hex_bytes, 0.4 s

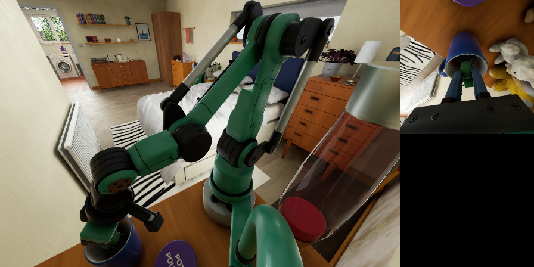R -165 292 113, -38 93 0, -1 0 -100, 17. Camera 405, 0 56 83, 100 0 0

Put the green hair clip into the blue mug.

87A7FF91A800800800A51
